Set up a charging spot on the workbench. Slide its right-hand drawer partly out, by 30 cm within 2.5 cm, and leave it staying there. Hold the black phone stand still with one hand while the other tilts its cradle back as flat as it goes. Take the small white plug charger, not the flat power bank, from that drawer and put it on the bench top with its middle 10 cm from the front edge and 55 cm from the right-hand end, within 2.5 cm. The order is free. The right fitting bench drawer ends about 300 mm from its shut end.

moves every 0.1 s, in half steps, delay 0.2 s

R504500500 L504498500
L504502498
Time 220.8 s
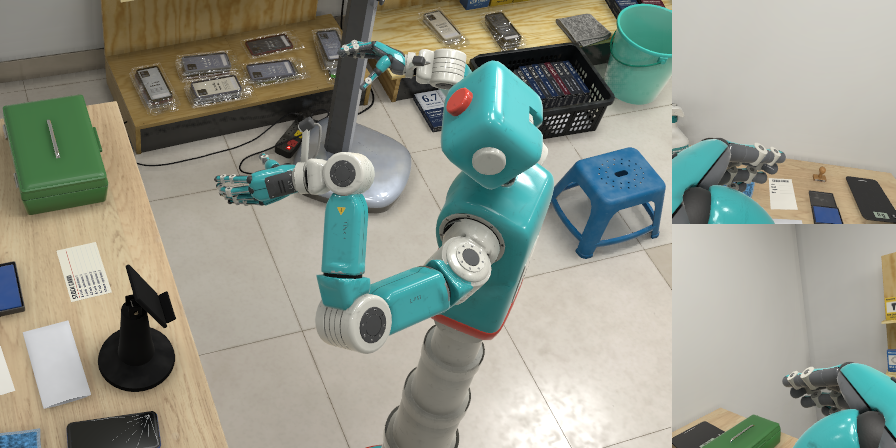C549 R540783580416536459448470580063t510492581i514569582m503570583r492570580l481569568e606818600 L497760493442545568575496567063t510508581i514431582m503430583r492430580l481431568e541783448

R502506499e501504502 L502506499e496510505
R502514499e505508504 L503514501e491522509
R503522501e506514506 L503522501e490530510
R503528501e506522506 L503528501e491536509
R503536501e505530504 L503534501e491542509
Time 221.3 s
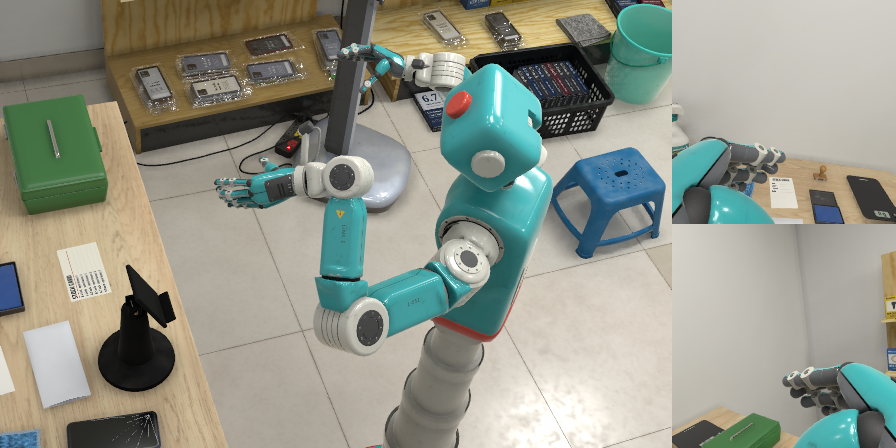C549 R540785580416536459448470580063t510492581i514569582m503570583r492570580l481569568e607818600 L497762493442545568574496567063t510508581i514431582m503430583r492430580l481431568e540785448

R504542500e505536504 L502542499e490548507
R504548498e506542503 L504548498e492554507
R502554499e510546501 L504554500e495556503
R503552501e507544501 L503552501e495552503
R503548501e503544501 L502548499e493550504
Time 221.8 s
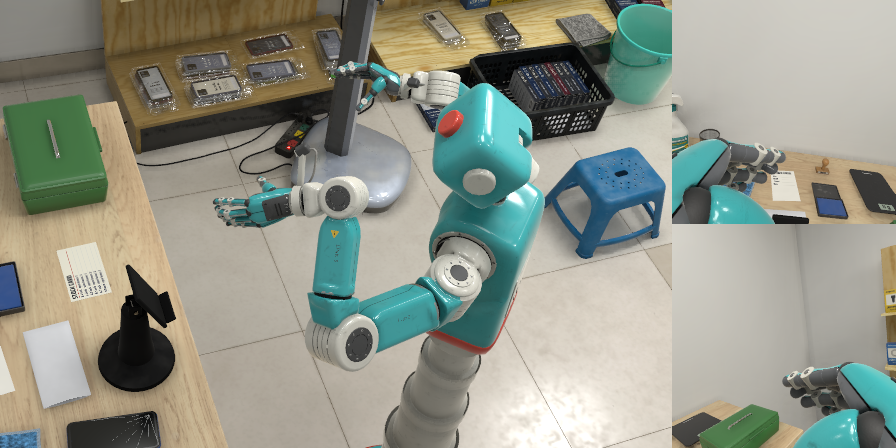C549 R540796580416536459448470580063t510492581i514569582m503570583r492570580l481569568e609827602 L497773493442545568574496567063t510508581i514431582m503430583r492430580l481431568e538796449

R503542501e496540502 L504540498e490546507
R500546500499500498500e496544502 L502542499e490548507
R498550501e496546500 L503544501e492548507
R498550501499500498500e496548500 L503544501e494548506
R499546503499500498500e494546501 L504540498e492546507
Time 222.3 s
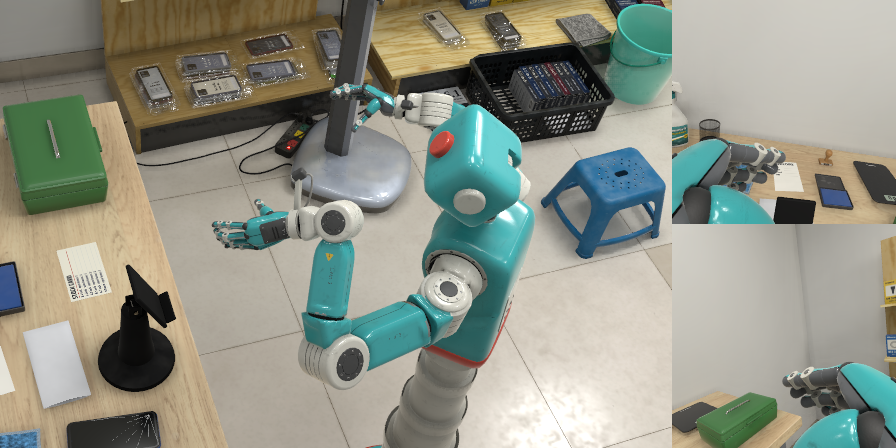C549 R540809580416537459448471580063t510492581i514569582m503570583r492570580l481569568e610838602 L497786493442545568574496567063t510508581i514431582m503430583r492430580l481431568e537810450

R499546503499500498500e494546501 L504542498e492548507
R498550501499500498500e496548500 L503544501e492548507
R498550501499500498500e496546500 L503544501e492546507
R498546501499500498500e494544501 L502540499e492546507
R499548503499500498500e496546500 L502542499e492546507
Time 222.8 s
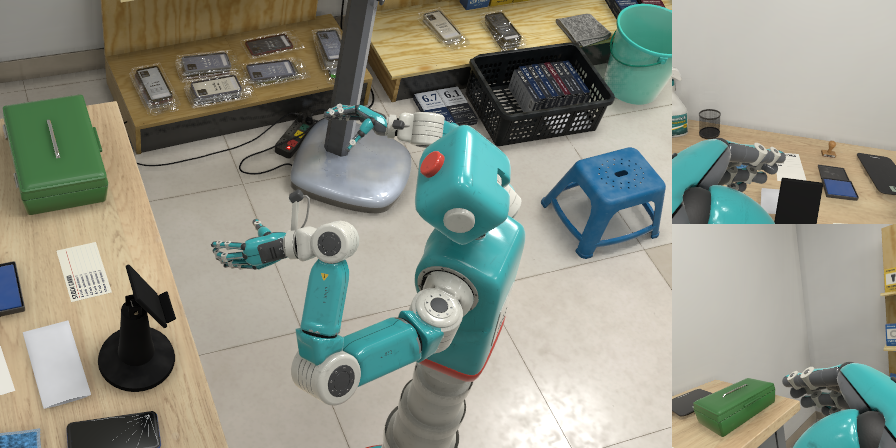C549 R539823581417538459447472580063t510492581i514569582m503570583r492570580l481569568e609851602 L497798493442545568574496567063t510508581i514431582m503430583r492430580l481431568e535822451

R499550503499500498500e496546500 L502542499e492546507
R496552502499500498500e496548500 L504544500e492548507
R496550502499500498500e494546501 L504542500e492546507
R498550501498500496500e494548501 L503544501e492548507
R498548501e494546501 L502542499e490546507
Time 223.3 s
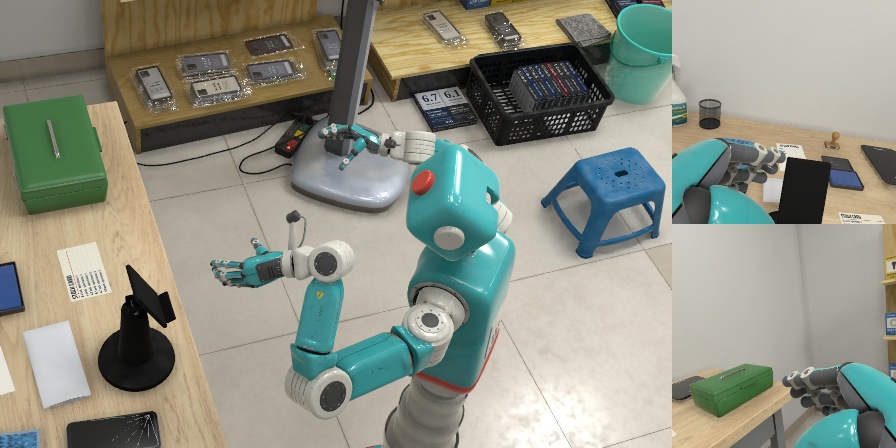C549 R537836581418539458447474581063t510492581i514569582m503570583r492570580l481569568e609863603 L497809493442545568574496567063t510508581i514431582m503430583r492430580l481431568e534835452

R498546501499500498500e494544501 L502540499e490544507
R497548504499500498500e496546502 L504540498e492544507
R497552504499500498500e496548500 L504542498e492546507
R496552502498500496500e494548501 L502542499e490548507
R496550502e494546501 L503542501e490546507
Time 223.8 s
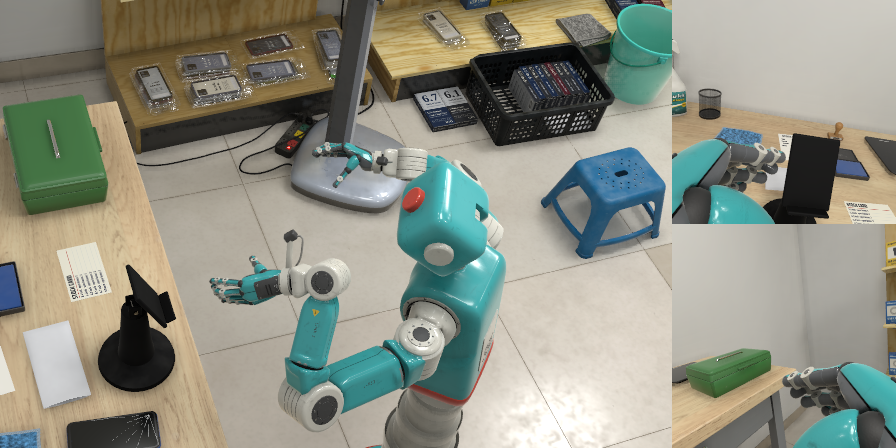C549 R536849582419540458446476581063t510492581i514569582m503570583r492570580l481569568e608875603 L497820493442545568574496567063t510508581i514431582m503430583r492430580l481431568e532847453

R496550502499500498500e494546501 L503542501e490546507
R496552502499500498500e494548501 L504542498e490546507
R496554502498500496500e494548501 L504544498e492548507
R497554504500500496500e494548501 L503544501e491546505
R497554504500500496500e494548501 L503544501e495544503
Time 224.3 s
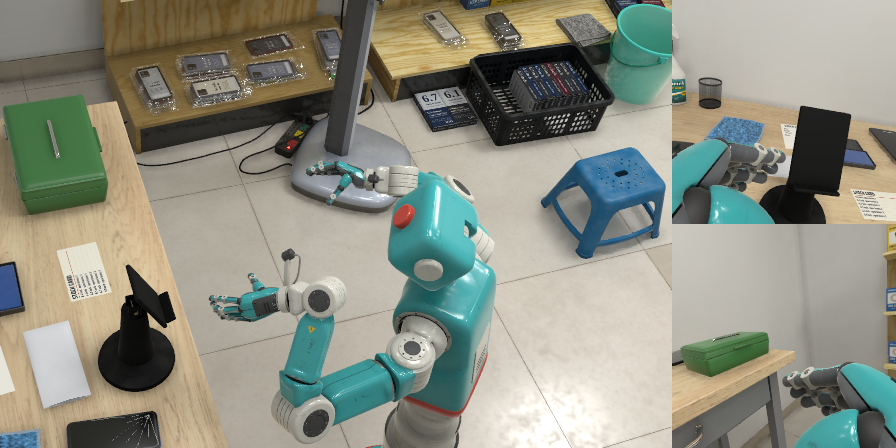C549 R534863583420542457446479581063t510492581i514569582m503570583r492570580l481569568e607887604 L497832493442545568574496567063t510508581i514431582m503430583r492430580l481431568e530859455

R496554502498500496500e494548501 L502542499e496544500
R496552502e494548501 L504540498e496542500
R496546502499500498500e490544503 L504536498e495538503
R496538502499500498500e487540505 L504530500e492534507
R498530501499500498500e490530503 L504524500e494526506
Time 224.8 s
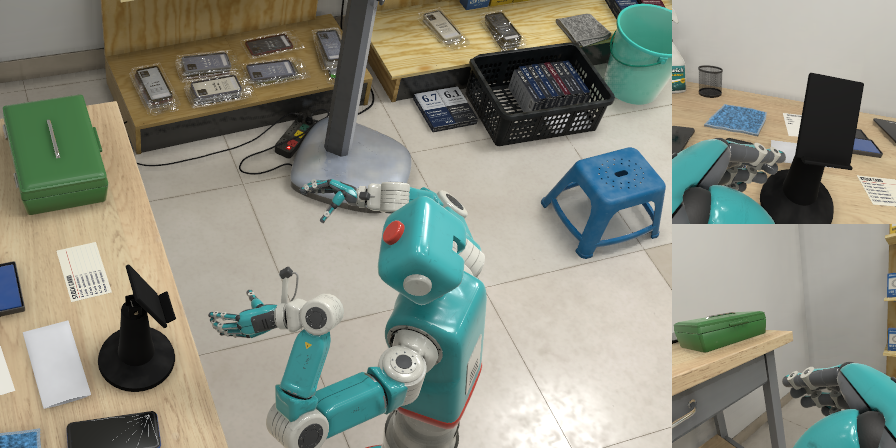C549 R533878583421544457445481582063t510492581i514569582m503570583r492570580l481569568e606900604 L497843493442545568574496567063t510508581i514431582m503430583r492430580l481431568e529870455

R501520502499500498500e494520501 L504516498e496518502
R503510501
hold
hold
hold
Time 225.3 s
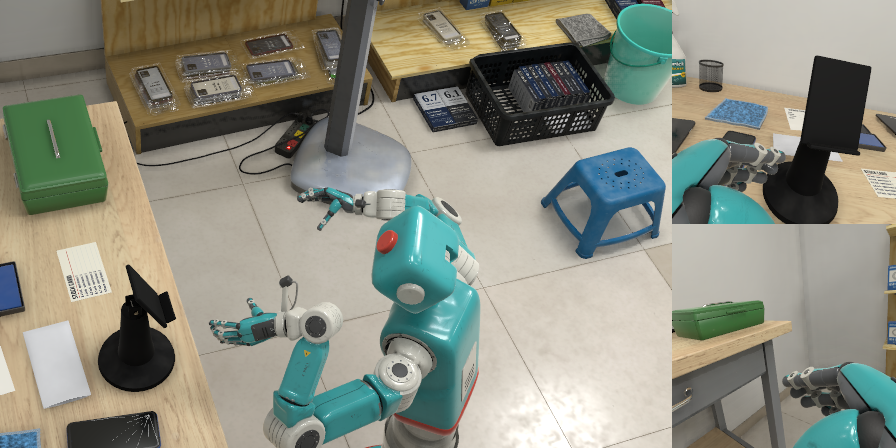C549 R532883584422545457445483582063t510492581i514569582m503570583r492570580l481569568e604906605 L497848493442545568574496567063t510508581i514431582m503430583r492430580l481431568e528876455

R492496486498496501500 L508508507500496500500e504498495
R483492468495492503500 L508518511503492501500e507500492
R470486446491488505500 L494524506504496503500e513510482
R457478425490482507500 L471526497505504502500e518520474
R447474411489478508500 L439522481504518500500
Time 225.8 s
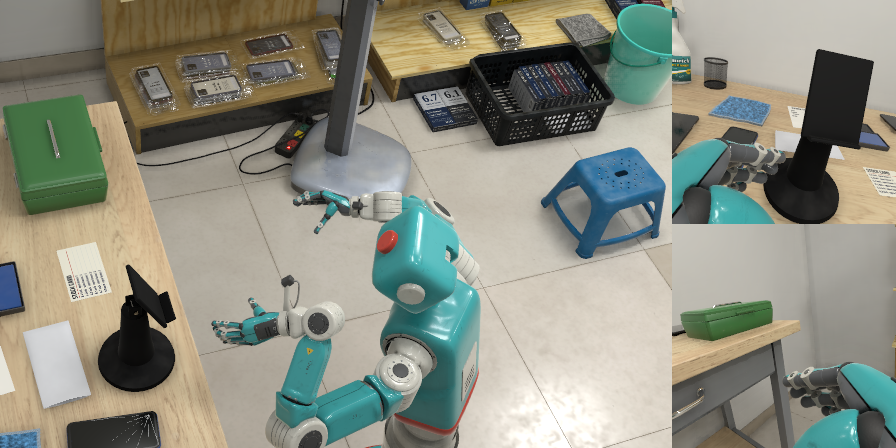C549 R529882579423542453442484580063t510492581i514569582m503570583r492570580l481569568e600907604 L498850495440544566572495569063t510508581i514431582m503430583r492430580l481431568e529876454

R446472404489476508500 L414520467505530502500
R446472404486476508500 L403524459508532507500
R446472404486476508500 L404534461511526512500
R447472406487476509500 L409546463514520517500
R447474406487476509500 L418550467515514519500
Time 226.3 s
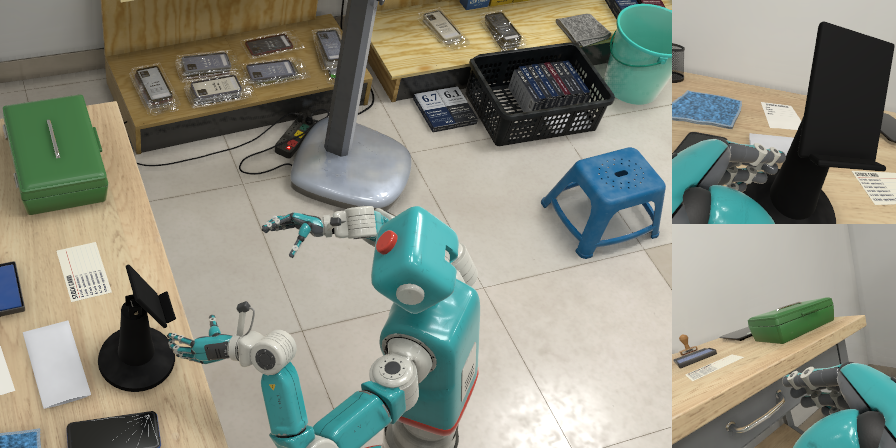C549 R515875555432531434428488568063t510492581i514569582m503570583r492570580l481569568e576907595 L479857489453538580585494553063t510508581i514431582m503430583r492430580l481431568e535882446

R447474406486476508500e445478445 L441542475510508515500
R445472407486478508500e454460457 L462528484507504510500
R446472409485478510500e459448463 L483514493
R446472409485476510500e463446457 L499504498502500504500
R447474411486476508500e464452442
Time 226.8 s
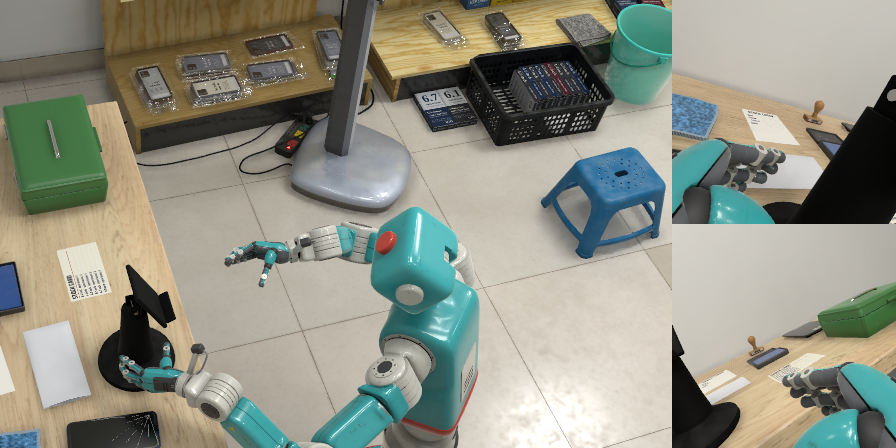C549 R500868529446518418416489553063t510492581i514569582m503570583r492570580l481569568e559901581 L462866482458525587590500544063t510508581i514431582m503430583r492430580l481431568e537887445

R449474414486478508500e470450437 L504498500
R459478429489484506500e479452445
R472484452491488505500e486458458
R486490478
hold
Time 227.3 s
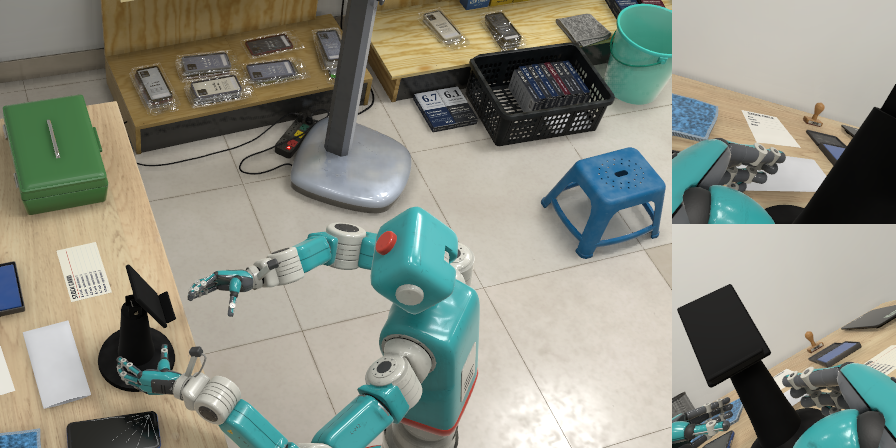C549 R487862507462506408408488537063t510492581i514569582m503570583r492570580l481569568e551887567 L461867482457524587590500544063t510508581i514431582m503430583r492430580l481431568e537887445

hold
hold
R504500500
hold
hold
hold
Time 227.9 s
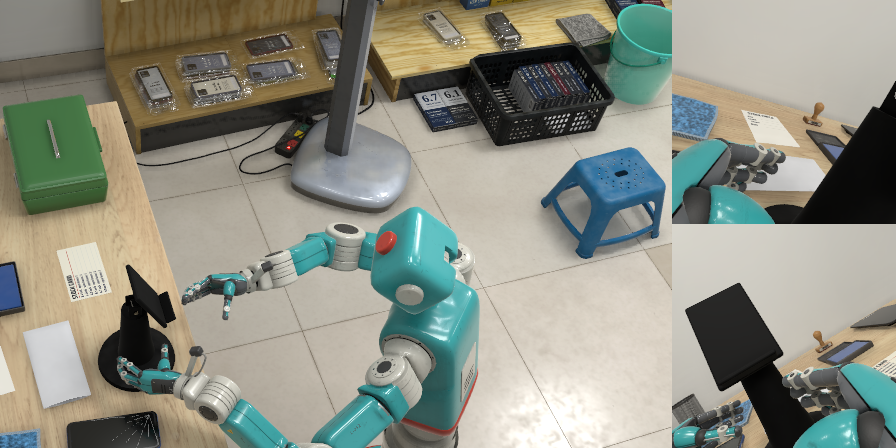C549 R486861505463504407407488536063t510492581i514569582m503570583r492570580l481569568e550885564 L461867482457524587590500544063t510508581i514431582m503430583r492430580l481431568e537887445

L505498502
R505498502 L506496503
R508498502 L509498504
L506498503
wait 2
L503500505
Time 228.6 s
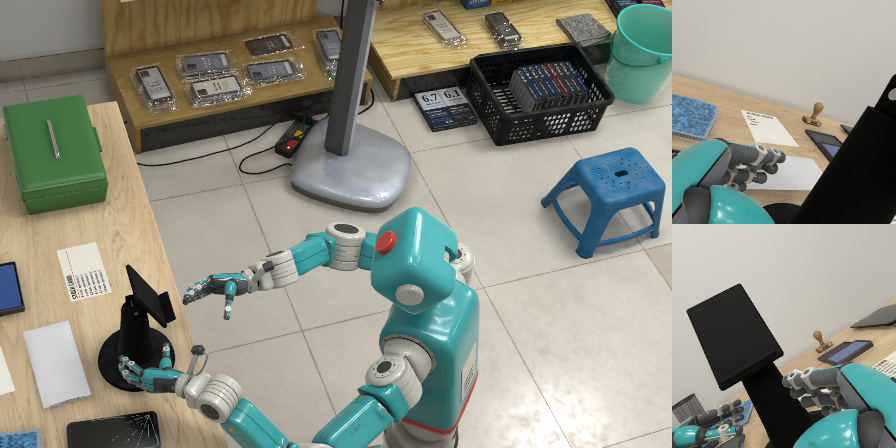C549 R486861505463504407407488536063t510492581i514569582m503570583r492570580l481569568e550885565 L462866482457524587590500544063t510508581i514431582m503430583r492430580l481431568e537887445

L500500512
L495502521
L490502528
L487504534
L486504537
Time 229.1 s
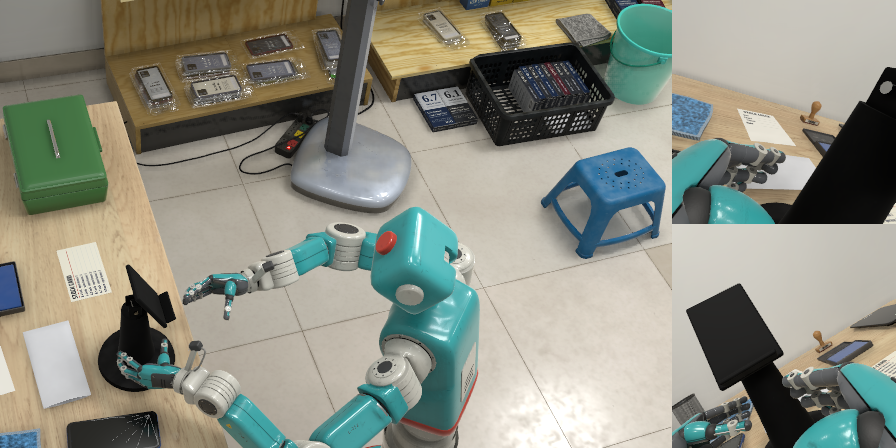C549 R486861505463504407407488536063t510492581i514569582m503570583r492570580l481569568e550885565 L461867485457524587590500544063t510508581i514431582m503430583r492430580l481431568e535888446

L488502536500500500500
L490502533
L493502524
L497502515
L500500509
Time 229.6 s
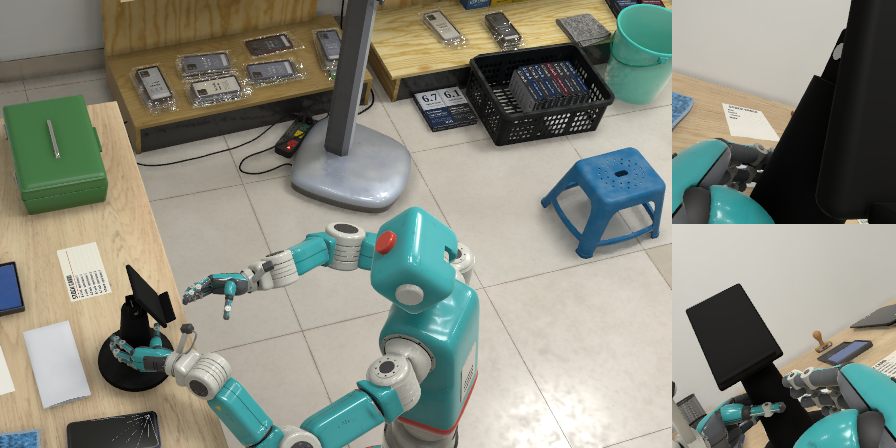C549 R486861505463504407407488536063t510492581i514569582m503570583r492570580l481569568e550885565 L456868494457524587590500544063t510508581i514431582m503430583r492430580l481431568e529890453

hold
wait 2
Lt500495501i500505501m500505500r500505500l500504502
hold
Lt500494500i500506500m500505500r500505500
Lt500495500i500504500m500505500r500505500
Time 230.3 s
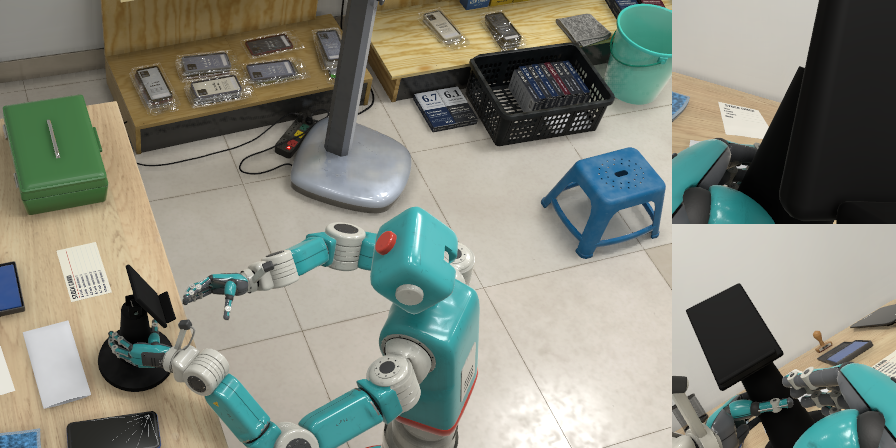C549 R486861505463504407407488536063t510492581i514569582m503570583r492570580l481569568e550885565 L456868495457524587590500544063t510507582i514432582m503431583r492431580l481432568e528890455

Lt500496500i500504500m500505500r500505500l500504502
Lt500495500i500505500m500505500r500505500l500512503
Lt500495500m500505500r500500501l500510502
Lt499500500i500504500m500505500r500499500l500496498
Lt500499500i500505500m500505500
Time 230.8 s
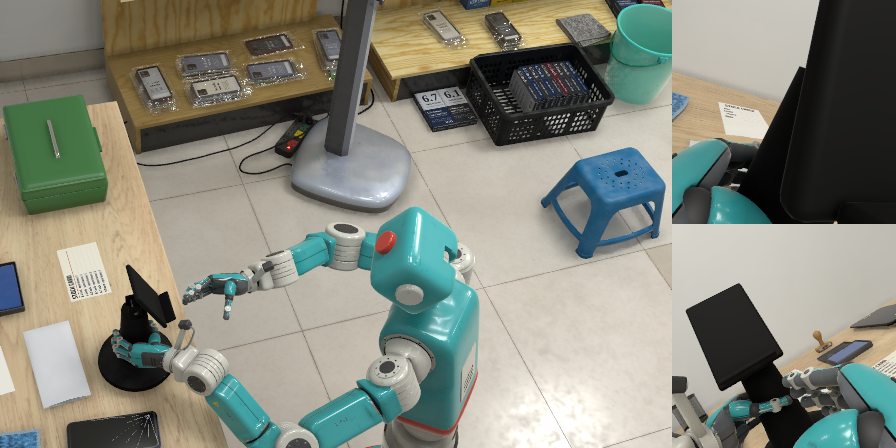C549 R486861505463504407407488536063t510492581i514569582m503570583r492570580l481569568e550885565 L455868495457524587590500544050t510500582i514440583m503439583r492438580l481438571e528890455

Li500505500m499500500
Lt500488501i500504500m500502500r500501500l501507503
Lt501470497i500512499m500507499r500504500l501509503
Lt503456487i499521496m501513497r500506500l500499500
Lt504455484i499524495m500515497r500506500l500505502
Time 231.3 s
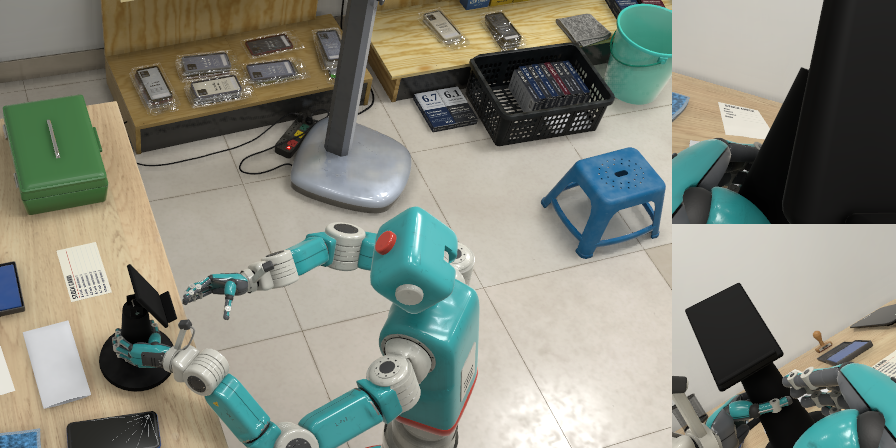C549 R486861505463504407407488536063t510492581i514569582m503570583r492570580l481569568e550885565 L456868495457524587590500544048t510501582i514444583m502441583r492437580l481435570e528890455

Lt504457485r500507500l500507502
Lt503459485i500525494l500504502
hold
Lr501508500l501508502
Li499524495m501516497l501504502
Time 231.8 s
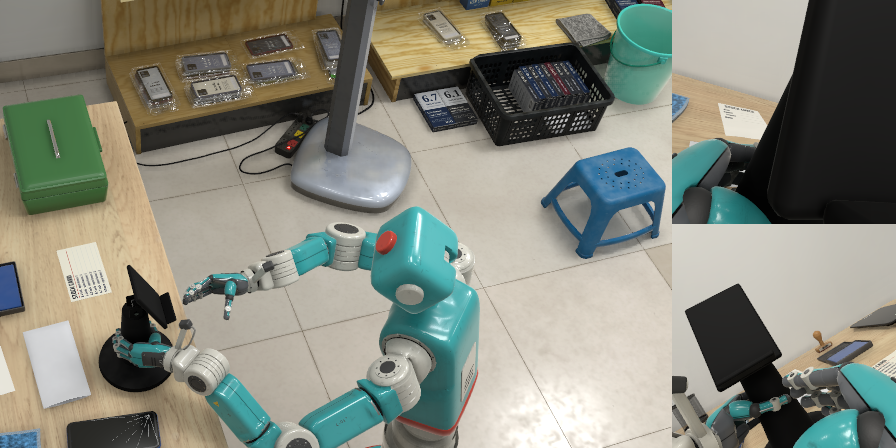C549 R486861505463504407407488536063t510492581i514569582m503570583r492570580l481569568e550885565 L456868495457524587590501544043t510495582i514444583m502442583r492439580l481437571e528890455

R503498501
R498498496 Lr500507500l500508502
R493498490 L504500500m500515497l500503501
R482498484e496472475 L504502500l500508502
R473498480e497460465 L504504500
R472494479e498456455
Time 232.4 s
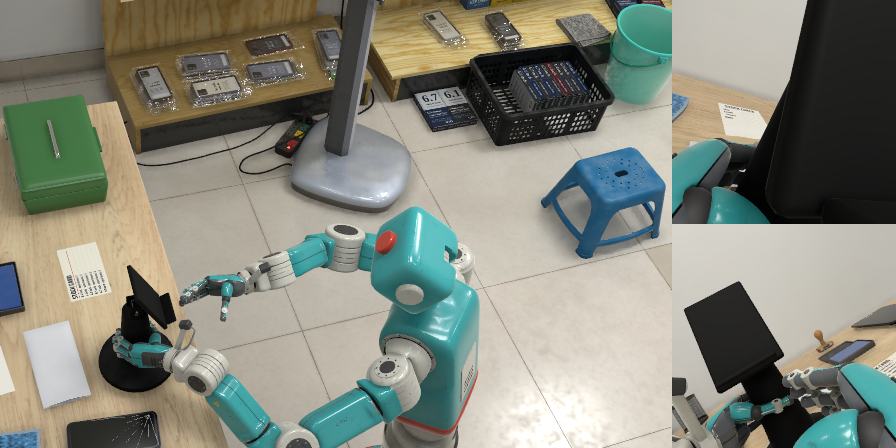C549 R484861504463504407407488536063t510492581i514569582m503570583r492570580l481569568e550884563 L456868495457524587590501544043t511496582i514444583m503442583r492439580l482437571e528890455

R477490483e502456453 L503504501e497500504
R488484491 Le499500503
R499478498
R508476502
R514474504 L504504503
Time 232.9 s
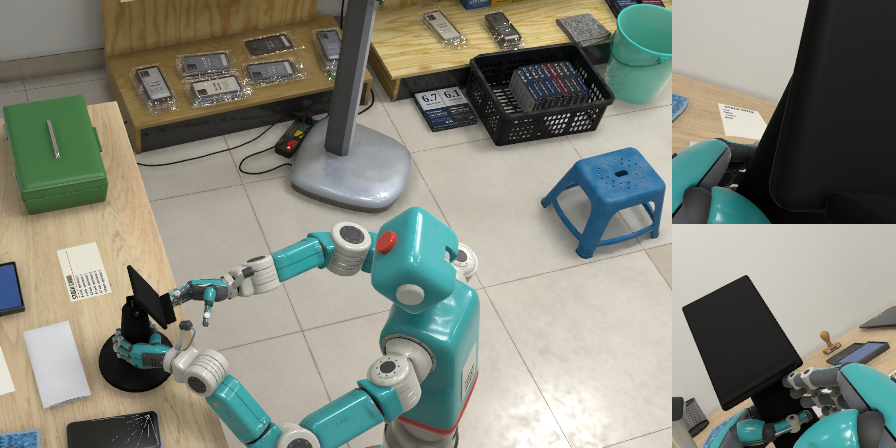C549 R477858499463504407407488536063t510492581i513569582m503570583r492570580l481569568e550873554 L456869495457524587590501544043t512496582i514444583m503442583r492439580l482438571e529890455

R515476503i503502499e506478503
R514476501i505503499
R512478500i505504499 Lt500459485
R510480501i506505499
R509482500i505506499
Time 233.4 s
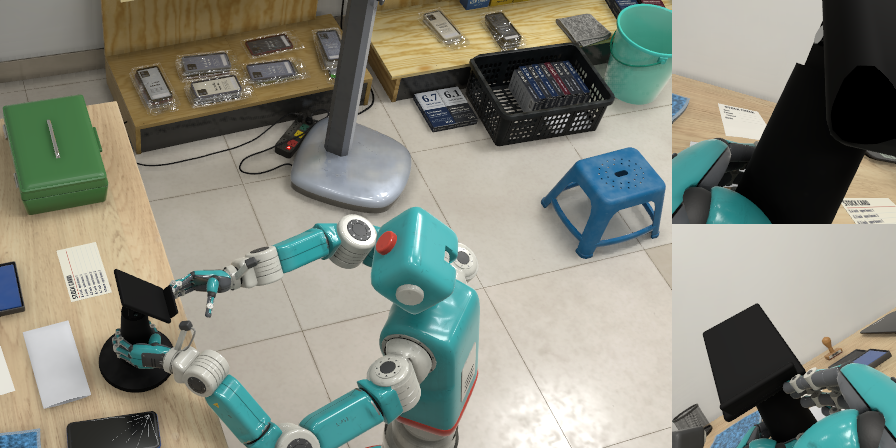C549 R478852500463504407408489536063t510492581i511566582m502570583r492570580l481569568e552867554 L456868495457524587590501544043t512495582i515444583m503442583r492439580l483438571e528890455

R509484500i505506498
R509488500i504506498
R507492501i505507497
Lt498459485i499525494
Ri506509497
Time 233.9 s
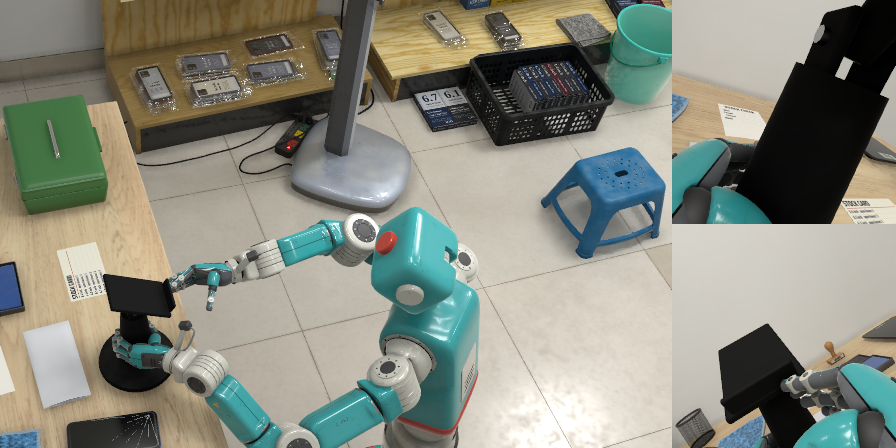C549 R479848500463504407408489536063t510492581i513566583m503570583r492570580l481569568e553864552 L455868495457524587590501544043t513495582i515444583m503442583r492439580l483438571e528890455

hold
Ri506510496
Ri506510496
R513502502i507511495
R519504506 L505504502
R530508513500498500500e500498546 Lt497460485m500516496r500508500l500508502
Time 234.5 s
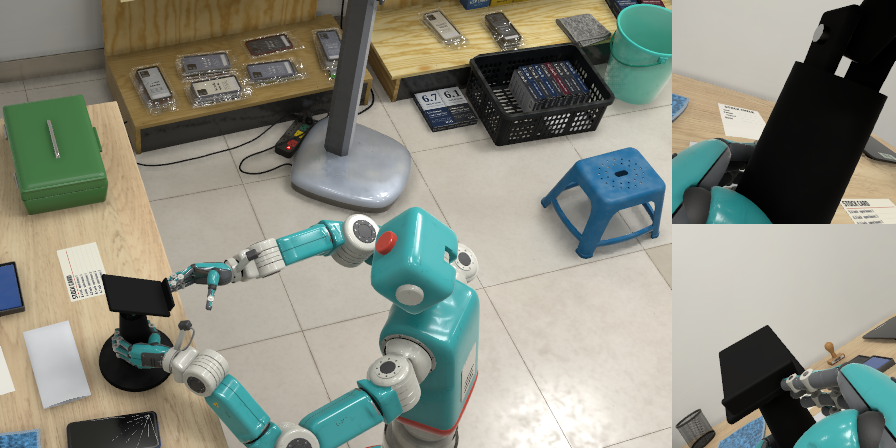C549 R479847500463504407408489536063t510492581i513567583m503570583r492570580l481569568e553864551 L455868495457524587590501544043t513495582i515443582m503441583r492439580l483438571e528890455

R543510524i505509495 L505502502
R547506532501500502500 L503500501
R541500530i496498501 L503498501
R529500520i495495502e506500533
Ri495495502
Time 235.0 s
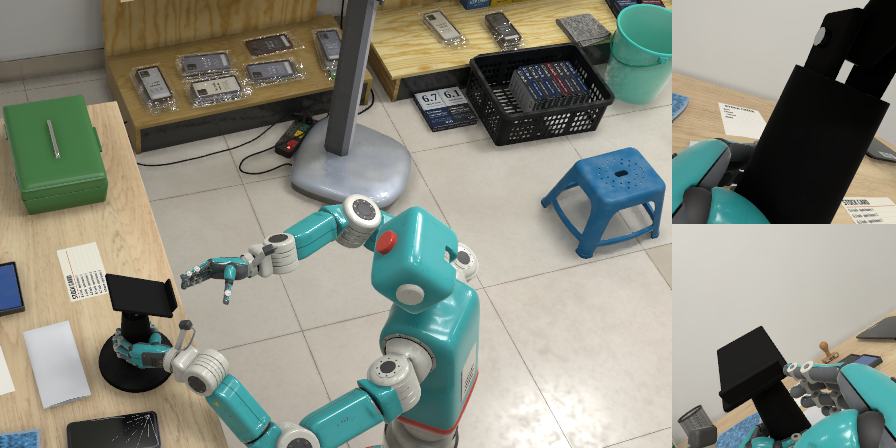C549 R486849505463504407408488536063t510492581i520575580m503570583r492570580l481569568e553865564 L456868495457524587590501544042t510495582i515444582m504442583r492439580l482438571e528890455

hold
hold
hold
R510500518503502501500 Lt499468492i499518497m500512498r501506500l500505502
R517502536509506500500 Lt499489500i500506500m500504500r500502500l500502501
R527504563515510499500 Lt500501500i500499500m500499500r500499500l500499500
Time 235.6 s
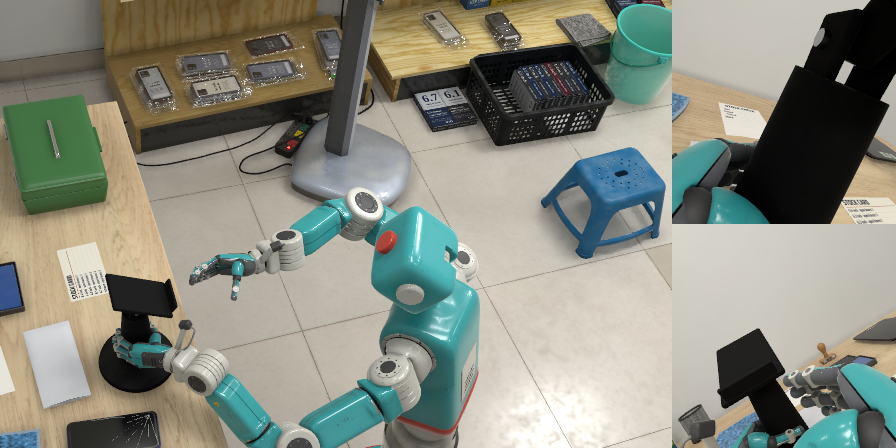C549 R489849507463504407408488536063t510492581i514570582m503570583r492570580l481569568e555865569 L456868495457524587590500544042t510495582i515444582m504442583r492439580l482438570e528890455

R535506581520514498500 Lt500503500i500497500m500497500r500497500l500499499
R542506598524516498500 Lt500503500i500496500m500495500r500495500l500496498
R543506604526518497500 Lt499512499i500489500m500489500r500492500l499492496
R544508606526518497500e570476562 Lt499512498i499491500m499491500
R543508604527518499500e573482554 Lt500507499i499494500m499496500r499497500l499497498
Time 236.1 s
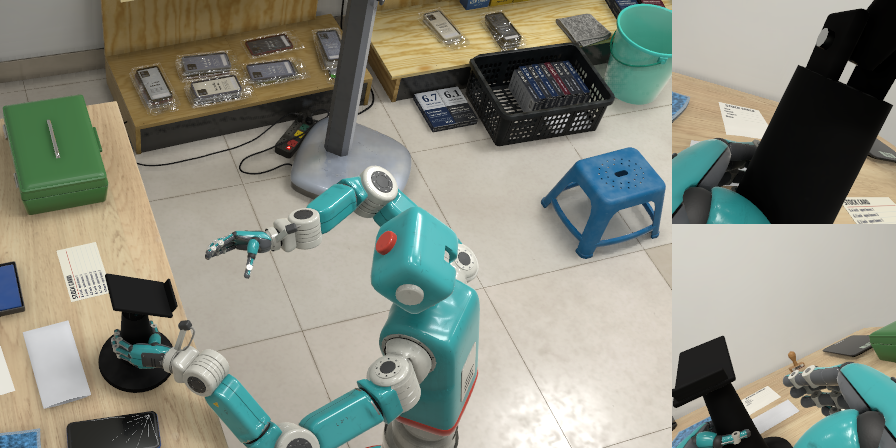C549 R495850524454517413411483543063t510492581i514570582m503570583r492570580l481569568e563861584 L456868495457524587590500544050t511500582i515441582m504439583r492436580l482435570e528890455

R543506604527520499500e573488547 L505498497t500499500l500501500
R542508602526520497500e572496540 L508498493r500501500
R543508604526518497500e571502534 L515496481r500501500
R543508604526518497500 L521496468
R542506602527518499500 L532496458l499499499
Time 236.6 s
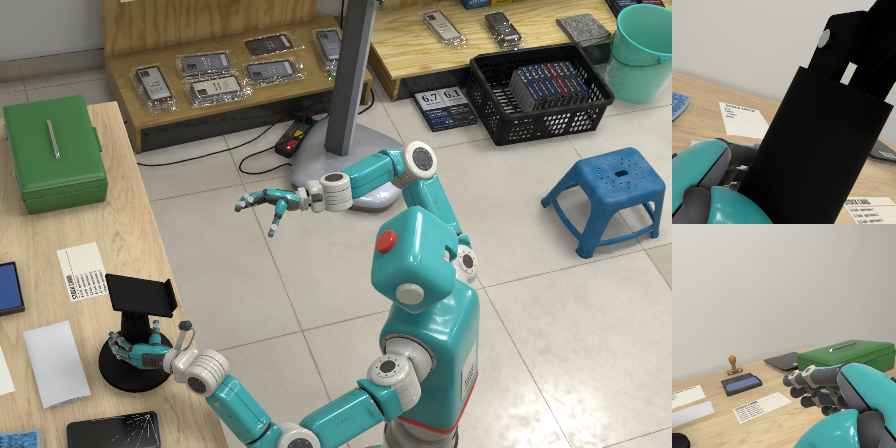C549 R505853552441537429420473553063t510492581i514570582m503570583r492570580l481569568e583857598 L456868495458524587590500544063t510508581i514431582m503431583r492430580l482433568e529890454

R542508602527518499500 L538496457
R542508602526520497500 L535496467
R540508603526520497500 L526496481
R540510603528518496500 L516498491
R540510603529518498500
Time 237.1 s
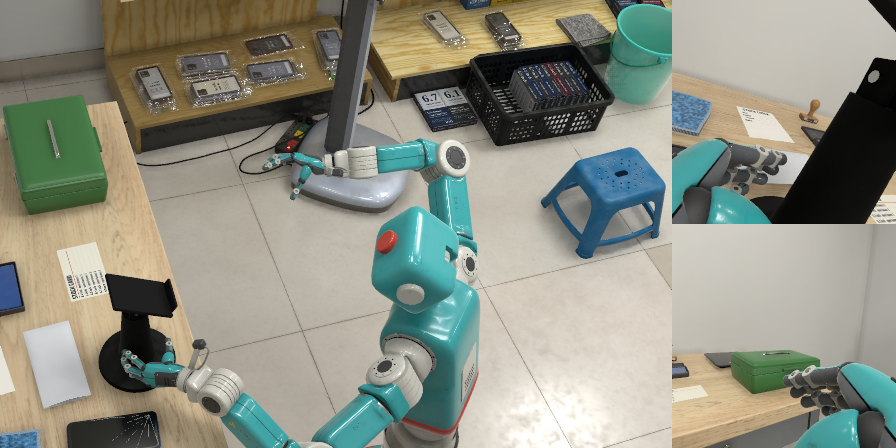C549 R516856580431553450428461558063t510492581i514570582m503570583r492570580l481569568e601862605 L463867485457524587590500544063t510507581i514432583m503431583r492431580l482434569e537887445

R540508599527518499500e532522505
R536508592522518499500e529518503
R528506569518514499500
R519502544512508498500
R510500522506504499500
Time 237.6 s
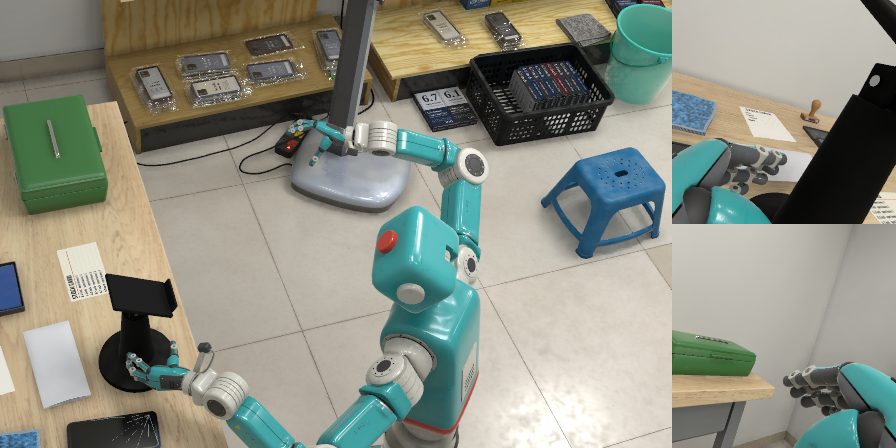C549 R525858607426563475437449559063t510492581i514570582m503570583r492570580l481569568e611869607 L465867484457524587590500544063t510507581i514432583m503431583r492431580l482433569e539886443

hold
hold
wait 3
R501498497 L504500498
hold
hold
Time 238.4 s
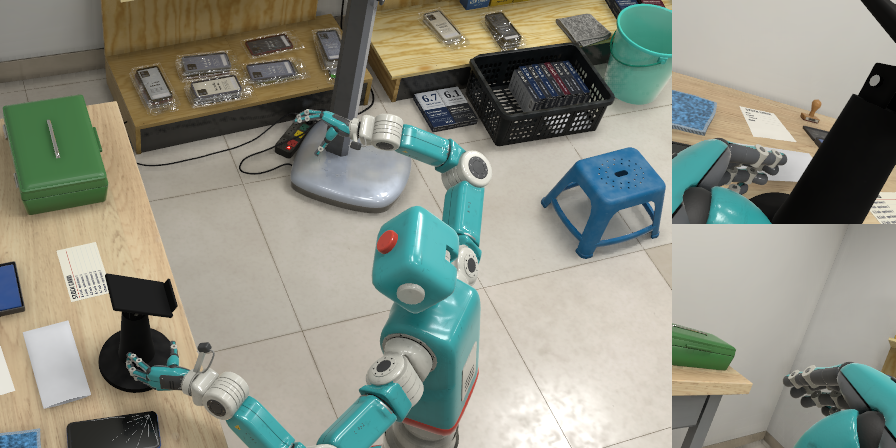C549 R527859614426564482439446558063t510492581i514570582m503570583r492570580l481569568e613871608 L464867484457524587590500544063t510507581i514432583m503431583r492431580l482433568e539886443

R504500498
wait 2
L514498501500498500500t500486501i500510500m500511499r500512500l500509504
L530498509497496499500l500511504
L542498523495492498500t500493500i500510499m500511499r500511500l500508503
L547498536489484497500t500496500i500502499m500505500l500504500
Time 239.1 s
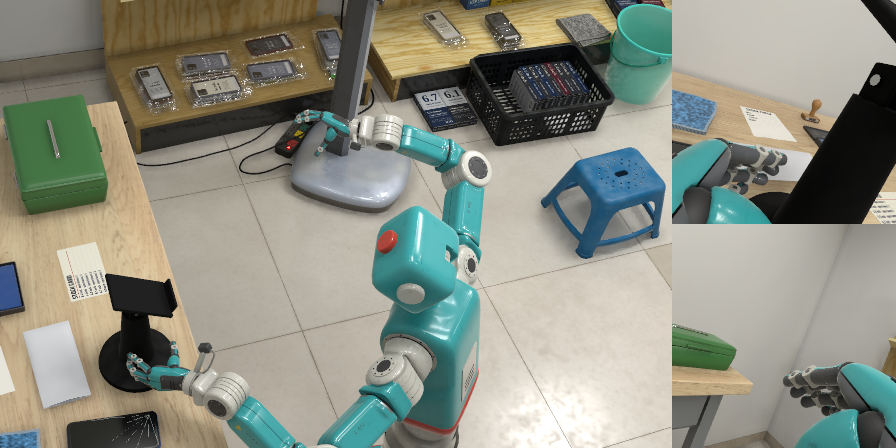C549 R527859613426564482439446558063t510492581i514570582m503570583r492570580l481569568e613870608 L465867484457524587590500544061t510505582i514435583m503434583r492434580l482435569e540885442

L544496547485476497500t500495500i500501500m500501500l500501500
L536492553483468498500t501482498i500507500m500503500
L531490556480466497500t500493500i500505500m500502500
L531490556479466495500t500504500i500501500m500501500
L531490556479466495500i500497500
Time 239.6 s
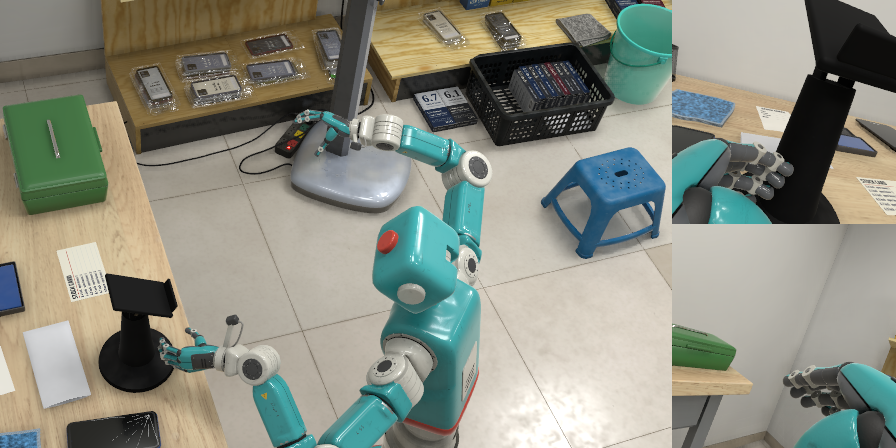C549 R527859613426564482439446558063t510492581i514570582m503570583r492570580l481569568e613870608 L475867494444534575581503559035t510489582i514445583m503444582r492445580l482443572e537886444

L532494558478466498500
L531508561475472500500e459486579
L527526563472480504500e476470556
L524546562470490507500e489458534
L523564563467500511500e494454526
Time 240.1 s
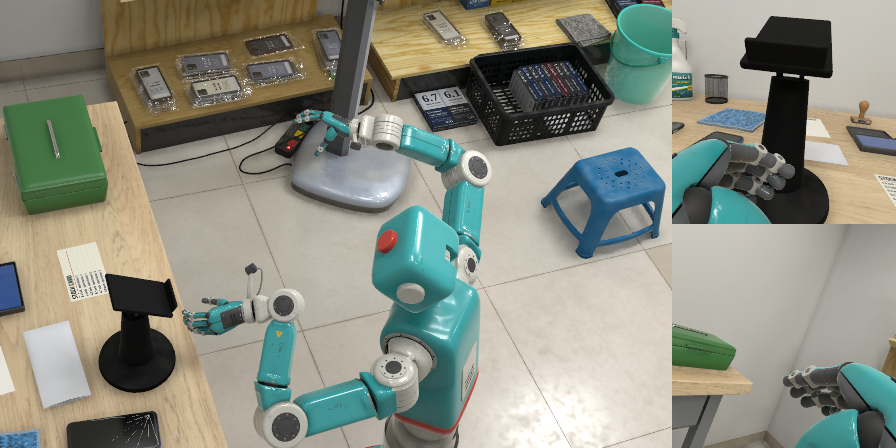C549 R527859613426564482439446558063t510492581i514570582m503570583r492570580l481569568e613871608 L482866509426548548560516578038t510493582i514446583m503445582r492445581l482444572e522886466

Re496498500 L523576563463504511500e495446537
L522580565461506512500e497440561
L521580564461506512500e501440586
L519580560461506512500e505460602
L512574560463506511500e505492597
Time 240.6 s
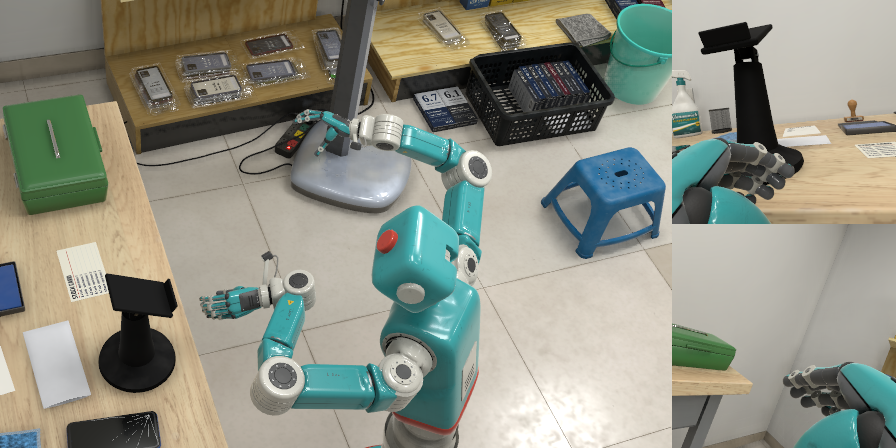C549 R527859613426564482439446558063t510492581i514570582m503570583r492570580l481569568e613871608 L488883526420551531556545570038t510493582i514445583m503445582r492445581l482444572e520872477

L498570560464510508500e505520584
L474560562465514503500e504534566
L453550560465518499500e500542541
L438544561466522496500e499554528
L430540559468524495500e499562523
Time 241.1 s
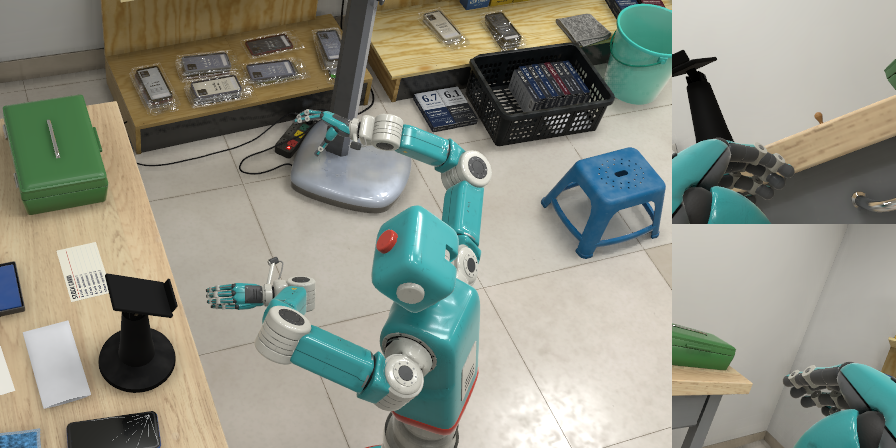C549 R527859614426564482439446558063t510492581i514570582m503570583r492570580l481569568e613871608 L488901543417552520555570545038t510493582i514445583m503445582r492445581l482444572e521871500

L428534548472522495500e503558521
L430528534477518496500e507554521
L435522515485512497500e508546519
L441514496490506499500
L450510488
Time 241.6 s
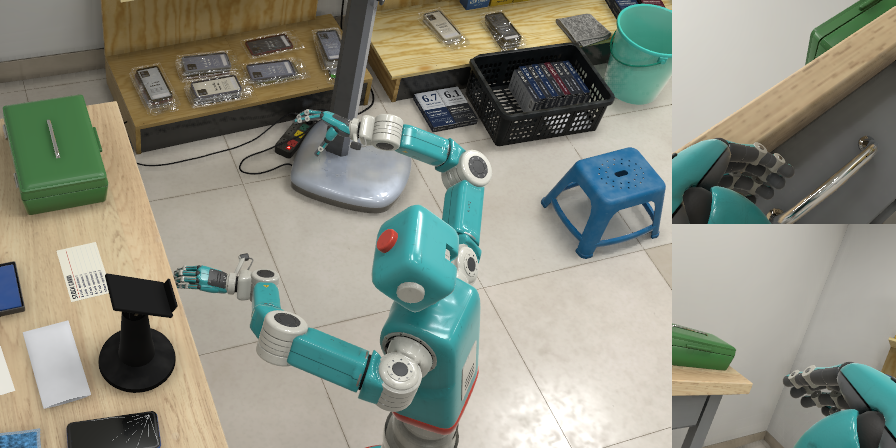C549 R527859614426564482439446558063t510492581i514570582m503570583r492570580l481569568e613870608 L470912558423560519563576515038t510493582i514445583m503445582r492445581l482444572e522884506

L460510490
L474510494
L484508495
hold
hold
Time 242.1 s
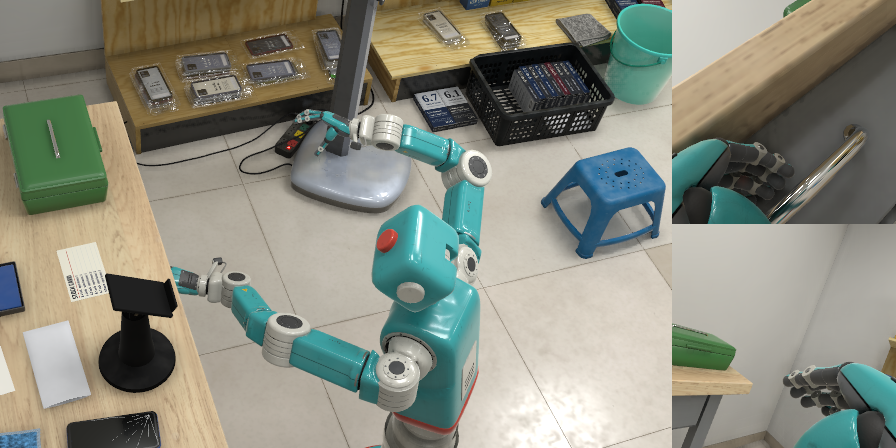C549 R527859614426564482439446558063t510492581i514570582m503570583r492570580l481569568e613870608 L457916558424562519564576509038t510493582i514445583m503445582r492445581l482444572e524891510

hold
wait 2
L505498493
L504496491
hold
hold
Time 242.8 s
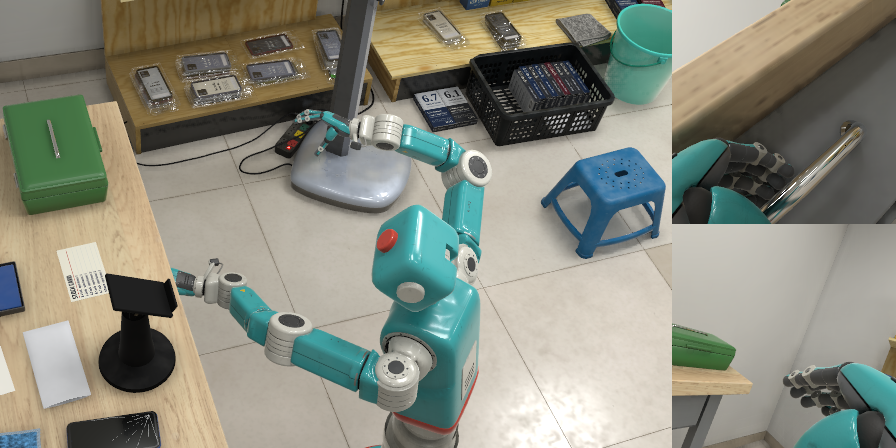C549 R527859614426564482439446558063t510492581i514570582m503570583r492570580l481569568e613870608 L456916557423562519564576509038t510493582i514445583m503445582r492445581l482444572e525892511

hold
hold
Le503494510
hold
L504496495e506490515
Le508492514
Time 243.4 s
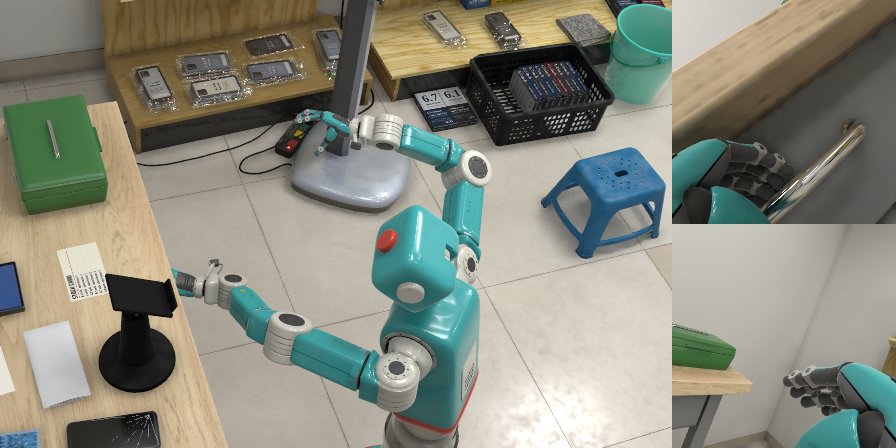C549 R527859614426564482439446558063t510492581i514570582m503570583r492570580l481569568e613871608 L456916557423562518564576509038t510493582i514445583m503445582r492445581l482444572e524891511

hold
hold
Lt500498500i500501500m500501500r500501500
Lt500494500i500505500m500505500r500505500l500504500
hold
Lt500495500i500505500m500505500r500505500l500504500
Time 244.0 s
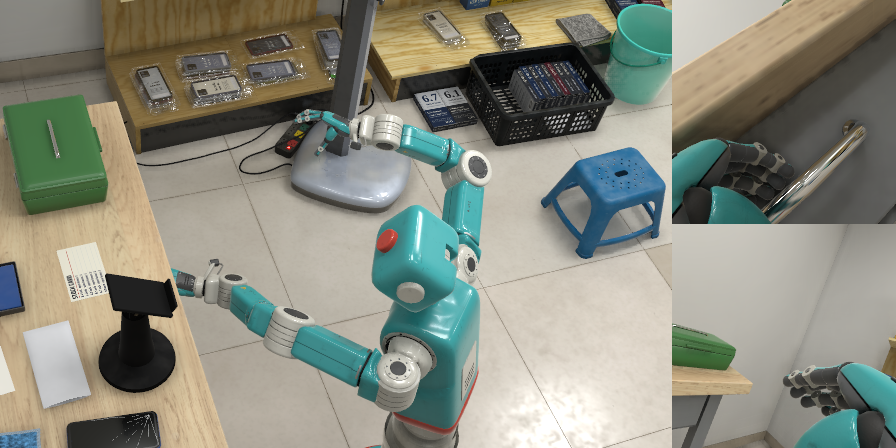C549 R527859614426564482439446558063t510492581i514570582m503570583r492570580l481569568e613871608 L456916557423562519564576510037t510492582i514446583m503446582r492445581l482444572e525888513

Lt500496500i500505500m500504500r500505500l500504500
Lt500496500i500505500m500504500r500506500
Lt500496500i500505500m500504500r500506500l500504500
Lt500496500i500505500m500504500r500506500l500504500
Lt500496500i500505500m500504500r500506500l500504500
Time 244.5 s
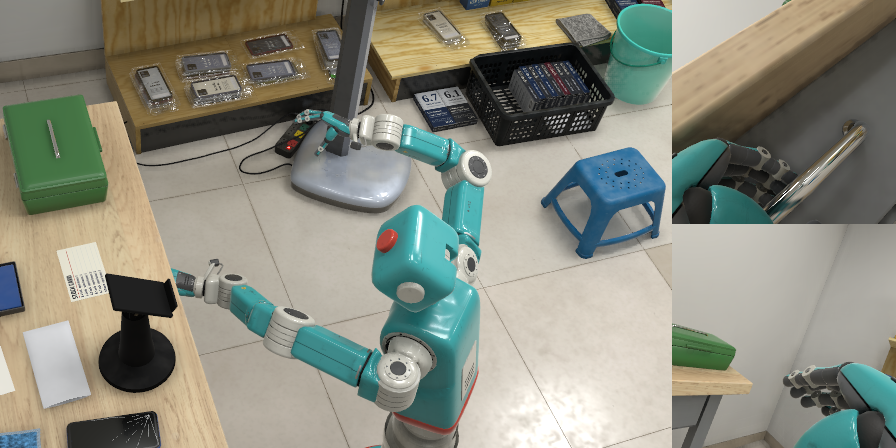C549 R527859614426564482439446558063t510492581i514570582m503570583r492570580l481569568e613871608 L456916557423562518564576510022t510485582i514454583m503453582r492454581l482451572e525889512

Lt500496500i500505500m500504500r500506500l500504500
Lt500496500i500505500m500504500r500506500l500505500
Lt500496500i500505500m500504500r500506500l500506500
Lt500496500i500505500m500505500r500506500l500506500
Lt500495500i500505500m500505500l500506500
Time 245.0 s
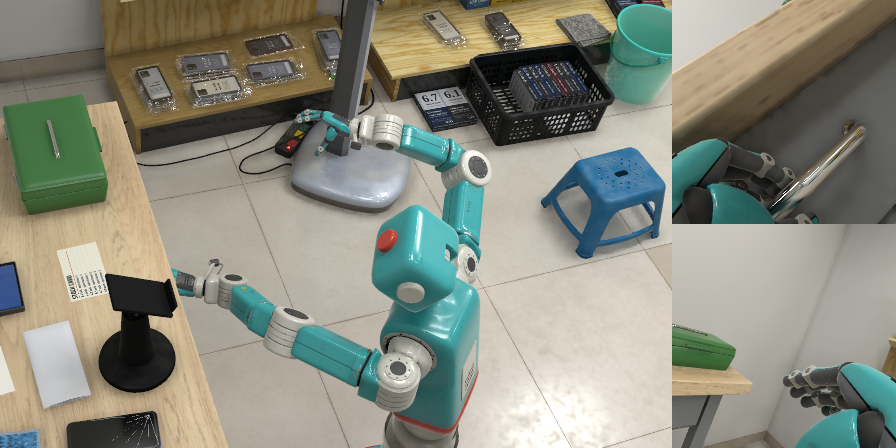C549 R527859614426564482439446558063t510492581i514570582m503570583r492570580l481569568e613871608 L456916557423562518564576510009t510479582i514462583m503459582r492463581l482457572e525889512

Lt500495500i500501499m500505500l500506500
Lt500495500i500501499m500505500
Li500507498m500500499r500504499l500505500
Lt502482491i499517493m500503497l501504500
Lt505469478i498525487m501506495l501503499
